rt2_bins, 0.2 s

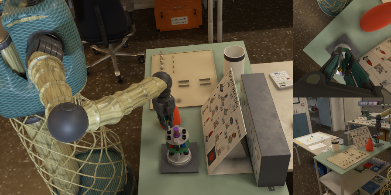R 511 -402 217, -1 0 -100, 92 40 -1, 11. Base. Camera 419 -1478 1349, 2 74 -67, 98 -14 -13

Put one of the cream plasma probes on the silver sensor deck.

0 129 128 124 128 128 127 255 128 128 128
